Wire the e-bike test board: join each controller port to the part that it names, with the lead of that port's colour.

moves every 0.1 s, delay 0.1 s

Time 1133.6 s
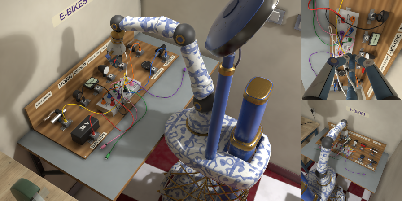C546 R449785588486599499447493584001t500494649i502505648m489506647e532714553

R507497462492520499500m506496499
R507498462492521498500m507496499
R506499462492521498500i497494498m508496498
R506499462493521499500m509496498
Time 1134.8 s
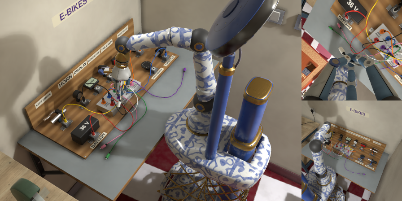C546 R457785536487597482536522591000t500496648i502506648m492503648e545708536

R506511457494514497500
R505514458496509499500
R505518460
R505524463
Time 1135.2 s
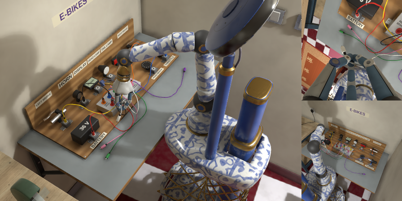C546 R459791517486597478552526581000t500496648i502506648m492503648e546708534

R504528467
R503525475
R502520485
R501511493500500500500
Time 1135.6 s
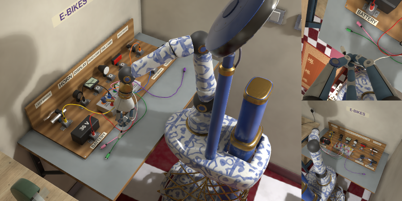C546 R461802504487597478552526581000t500496648i502506648m492503648e542709534

hold
hold
hold
hold
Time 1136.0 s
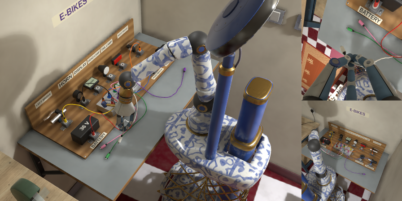C546 R461804503487597478552526581000t500496648i502506648m492503648e542709534

hold
hold
R501506495500501500500
R501514490499503500500
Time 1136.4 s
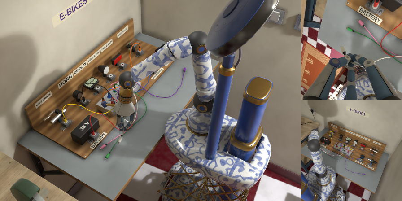C546 R461804503487597478552526581000t500496648i502506648m492503648e541709534

R501524490499506501500
R501532494499509501500
R501535497498510501500
R501535499498509502500
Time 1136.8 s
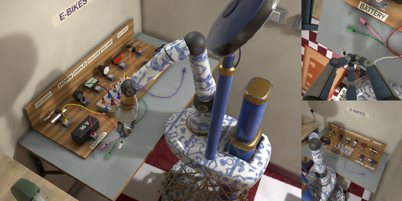C546 R461816499484596478560527575000t500496648i502506648m492503648e535710535

R501535501499506501500e479506506
R502535502e475508507
R505534507e479508507
R509530511
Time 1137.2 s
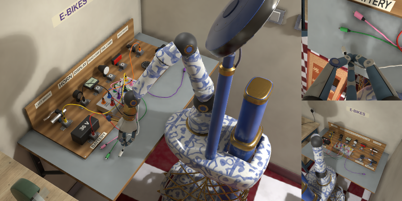C546 R462831500482596478565529570000t500496648i502506648m492503648e526714537

R510522513
R508515510
R505508505
hold
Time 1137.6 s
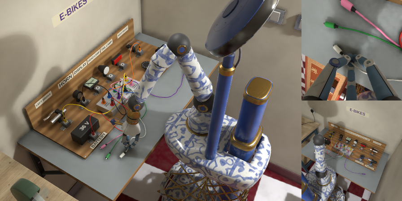C546 R466840504481596478565529570000t500496648i502506648m492503648e523715539

hold
hold
Rt500511494i488489491m514494491
Rt500495497i503498496m501502496
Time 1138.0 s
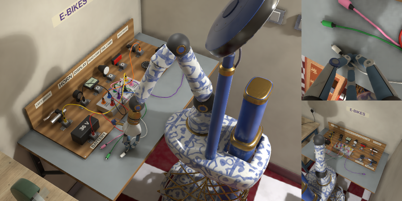C546 R466840504481596478565529570000t500496648i502506648m492503648e523715539

Rt500478498i519507498m486511498
Rt500474499i525510499m481514499
hold
Rt500491500
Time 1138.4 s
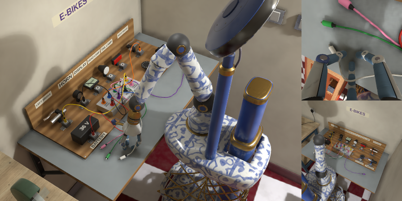C546 R466840504481596478565529570040t500471647i523514646m476514646e523715539

Rt500497500m496502500
hold
hold
hold
hold
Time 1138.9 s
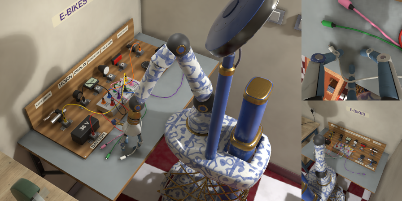C546 R466840504481596478565529570048t500468647i528516647m472516646e523715539

hold
R500494500500498500500
R499488499501496500500
R497483496501495500500
R495481492501493500500
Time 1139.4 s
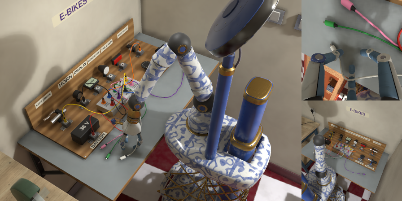C546 R466837504482596478563528573048t500468647i528516647m472516646e526714539

R493482488500492499500
R492484486500492499500
R493489487500494500500
R494494490500496500500
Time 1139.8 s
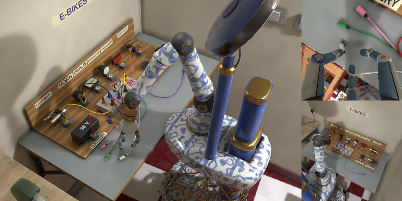C546 R463829499485596477554527579048t500468647i528516647m472516646e526713538

R497498494
hold
R500500500500500500500
hold
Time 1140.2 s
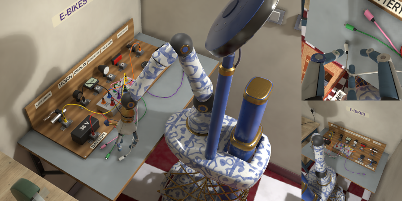C546 R462829497486596476552527581048t500468647i528516647m472516646e525714538

hold
R504499499
R508499498
R511498497
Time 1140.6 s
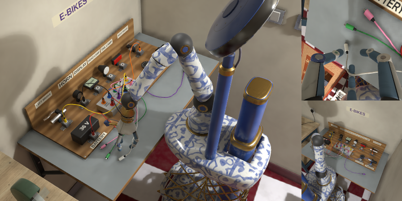C546 R463829496486596476552527581048t500468647i528516647m472516646e527713537

R513497497
R514495497
R514493497
R511492498
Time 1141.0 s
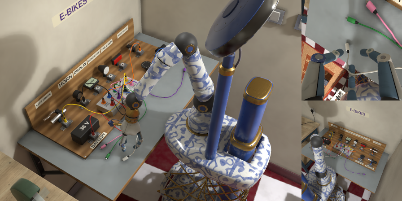C546 R468827495486596476552527581048t500468647i528516647m472516646e533711536

R507493498
R503496499
hold
hold
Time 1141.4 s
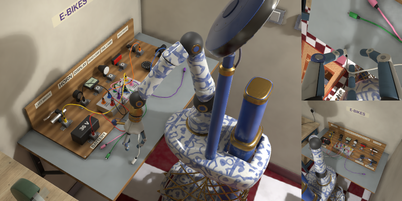C546 R471825494486596476552527581048t500468647i528516647m472516646e536710535

R495502504
R490504509
R486505513
R485507515500500499500
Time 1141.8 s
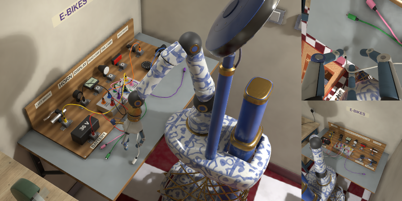C546 R468826497486596476552527581048t500468647i528516647m472516646e532711537

R487510514500500494500e476509514
R490512512499500488500
R492512511499500485500
R493512509499500485500
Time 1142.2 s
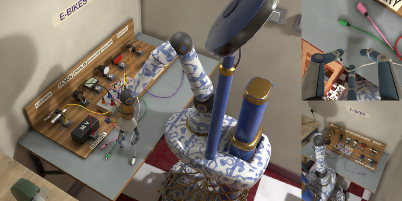C546 R463830503498597475555522580048t500468647i528516647m472516646e520717543

R497509507499500485500
R500505505499500484500
R501503503499500484500
R501503502499500484500
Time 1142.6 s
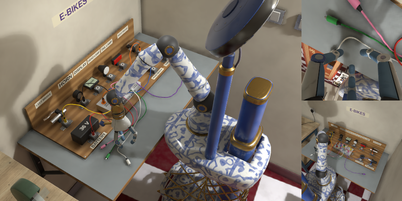C546 R463833505521594473559510580048t500468647i528516647m472516646e508725546

R501503501500500484500
R502502501500500485500
R503499501499500486500
R505495501499500487500
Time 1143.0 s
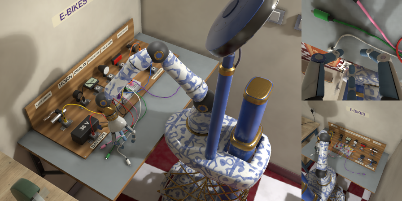C546 R464834506542587473559497580048t500468647i528516647m472516646e499732547

R506491501500500490500
R506489500500500493500
R504492500500500496500
hold
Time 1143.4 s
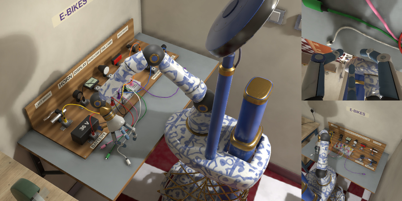C546 R467830506553580472558489580048t500468647i528516647m472516646e497734547

hold
R500486499497495504500t500503500i498498500m502499500
R501472498493490509500t500509500i493496500m507496500
R501463497491484513500t500513500i490494500m510494500e526477504
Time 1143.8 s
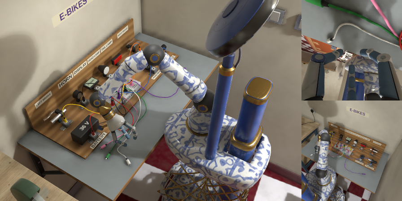C546 R467826506552581472555494584046t500470647i527515647m473516646e501730547

R500459495490480516500t500506500i490495500m510494500e529477503
R500460491490478517500t500505500i495497500m504497500
R500465487490477517500t500502499i499499499
R498476481491477517500t500507498i494496497m506497497
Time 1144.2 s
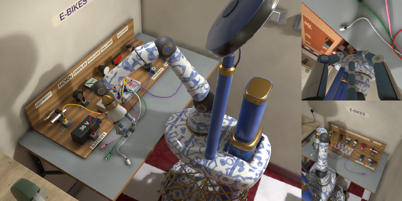C546 R466809503539588473526517595024t500480647i517510647m482510647e513721547

R497489475492477517500t500501500i499499500m502499500
R497509475493476517500t500504499i494497498m506497498
R498526479494476517500t500509496i488493494m512493494
R498539484495476517500t500498501i501501501m498501501
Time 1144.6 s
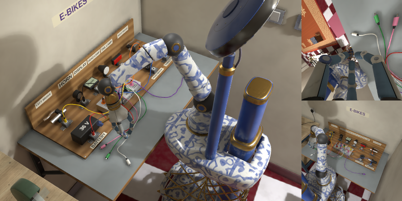C546 R465809493524594475485530594014t500484646i513507645m487507645e516719544

R499544487496478516500t500495502e488507504
R500540492498487510500
R500530496499495504500
R500517498
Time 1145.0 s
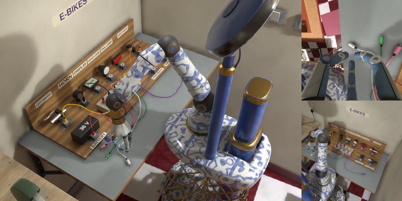C546 R464826488514596475457528586019t500482646i515508646m485509646e510722545

hold
hold
hold
hold
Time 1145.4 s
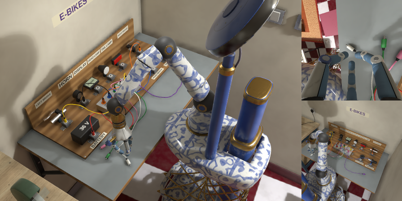C546 R464829488513596475456528585020t500482647i515509646m484509646e510723545

R502507498500501500500
R504514495
R504518494500501500500
R503520496500501500500
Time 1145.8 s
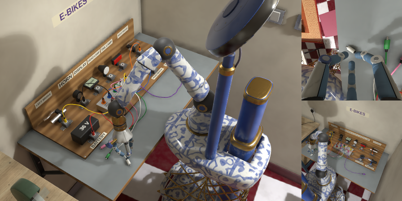C546 R465834486513596475457528586020t500482647i515509646m484509646e507725544

R501518498
R501514498500501500500
R501510499
R501508500
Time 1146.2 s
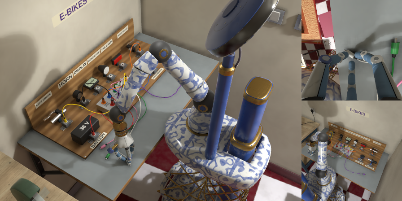C546 R466840485513596475459528587020t500482647i515509646m484509646e504727543

hold
hold
hold
Rt500502500
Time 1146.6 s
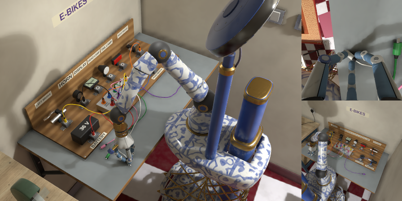C546 R466841485513596474459529586021t500480647i515509646m484509646e503727543

hold
hold
R500503500
R501503498t500503499
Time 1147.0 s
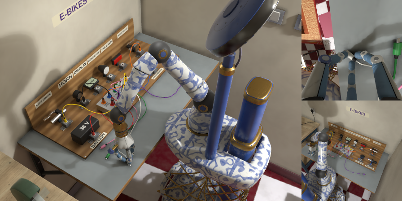C546 R466841485513596474459529586021t500480647i515509646m484509646e503727543

R501503496
R502503495
hold
hold
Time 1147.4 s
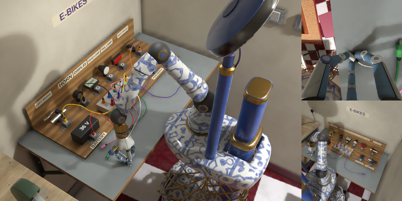C546 R467841484513596475459529586018t500485645i515509646m484509646e503727542

R500502500t500497502
Rt500496502
hold
Rt500496502
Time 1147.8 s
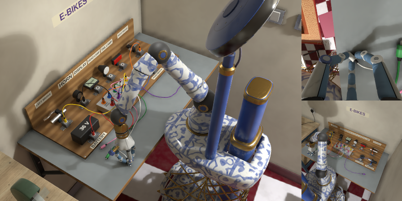C546 R467841483513596475459529586019t500483646i515509646m484509646e503727542

Rt500497502
hold
Ri499499500m501499500
R500501500t500501500i496498500m504498500
hold
Ri496498500m504498500
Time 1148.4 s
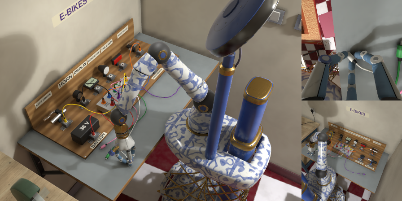C546 R467841483513596475459529586018t500481647i513508647m486508647e503727542

Ri500499500m504498500
Rt500504498i497498498m503498498
Rt500507497i492496496m506496496
R499500500
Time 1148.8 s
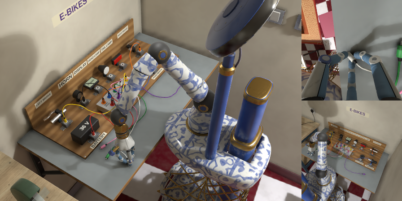C546 R467841483513596475459529586015t500482646i513507647m488507647e503727542

R499499501t500507498i492495496m507496497
Rt500507497i491495495m508496495
R500499500t500508497i491494495m509495495
Rt500508496i489494494m510495494
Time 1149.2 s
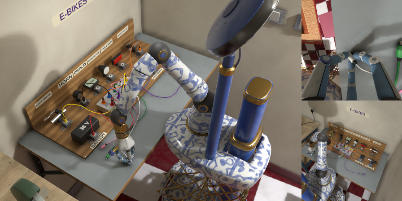C546 R467841483513596475459528586013t500483646i512507646m488506646e503727542

Rt500508496i488494493m511494494
R500499500
R500497500
R500496500
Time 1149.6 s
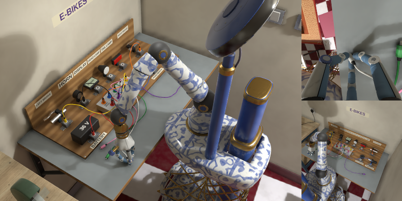C546 R467841483513596475459528587010t500485645i510505645m489506645e504727542

R500495500
hold
hold
R500499500
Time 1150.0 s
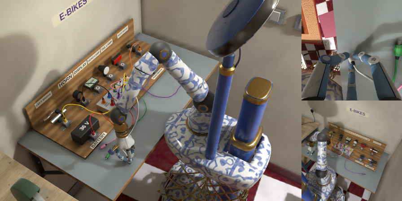C546 R466839483513596475459528587010t500485645i510505645m489506645e504726542

hold
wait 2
R499487504t500509496i488494493m513493492
R497472510t500514494i482491489m518490488e516490509
R495462519t500514493i482491488m519489487e522486513
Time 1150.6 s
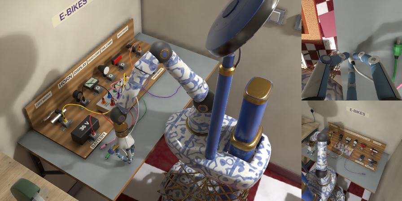C546 R466835484513596475459528587010t500485645i510505645m490506645e508724544

R492459528e526485513
R490460537501499500500i482491488m518489488e526486512
R490465542502498501500e524489511
R489470546502497502500
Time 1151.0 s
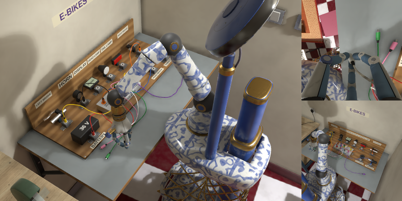C546 R463818498512596476458527586009t500485645i509505645m490506645e519718549

R489475549503495503500
R489479551504494504500
R489482552504494505500
R489484553504493505500
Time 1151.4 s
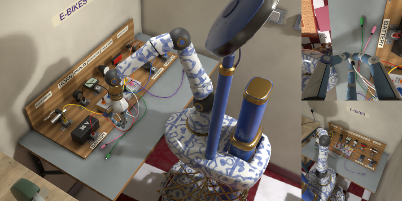C546 R458808519508598480450521584009t500485645i509505645m490506645e527715552

R490487554505493505500
R490490554506493505500
R490492554506492505500
R491494555506492505500
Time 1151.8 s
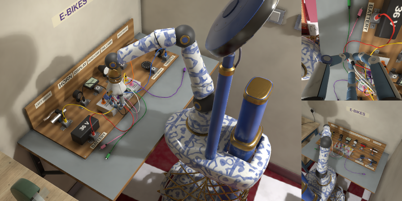C546 R453802542502599487440511579009t500485645i509505645m490506645e530715556

R491496555506492505500e502504516
R491498554506492505500e501506518
R490500554506492505500e499507518
R490501554506492504500
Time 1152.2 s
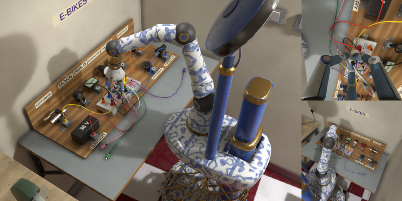C546 R449801567495600495430501572009t500485645i509505645m490506645e531717563

R490503554506493504500
R490506555506493504500t500514493i482492489
R490508554506493504500
R489511553506494504500
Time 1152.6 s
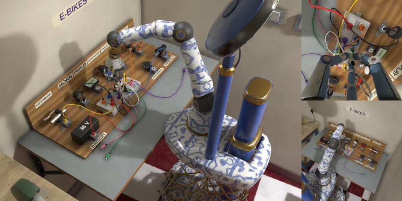C546 R445803590490599502423491563009t500485645i509505645m490506645e528722572

R488514552506494504500t500515492i482490488
R487519551506494504500
R487523548505495503500
R486529544
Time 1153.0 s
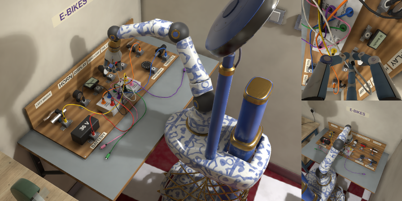C546 R440810613485598508418483555009t500485645i509505645m490506645e524731582

R486534538e484533525
R489533526501500501500
R492527514
R496515504
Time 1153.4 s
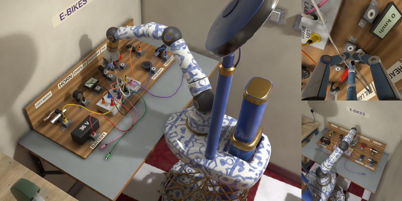C546 R435824628484598509418482553009t500485645i509505645m490506645e518743590

hold
hold
hold
R499500500
